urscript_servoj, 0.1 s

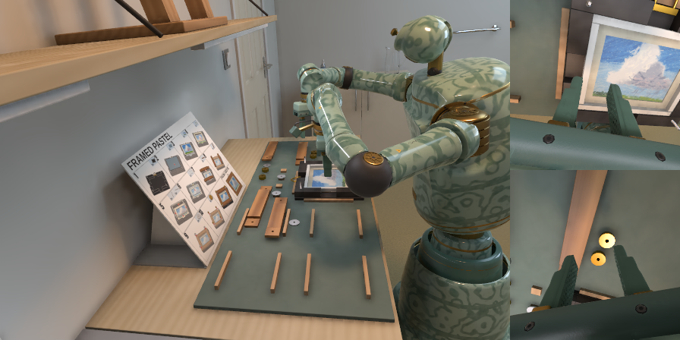R joints 110 41 -81 108 -125 121 86, 509 -163 94, 4 4 -100, -86 -51 -6, 44. L joints 100 46 -66 123 146 -127 -59, 436 164 94, -2 -13 -99, -2 -99 13, 30. Torso joints 191. Base. Camera 414 1149 531, 22 -89 -40, -98 -19 -10
servoj([1.9248, 0.7118, -1.4053, 1.8907, -2.1861, 2.1044, 1.5060]) # right
rq_move(154) # right
servoj([1.7407, 0.8070, -1.1595, 2.1413, 2.5397, -2.2188, -1.0242]) # left
rq_move(186) # left
set_torso([0.191])
set_base([0.000, 0.000, 0.0000])

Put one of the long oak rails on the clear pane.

servoj([1.9282, 0.7946, -1.4191, 1.8078, -2.2242, 2.1503, 1.6208]) # right
set_base([0.000, 0.000, 0.0001])
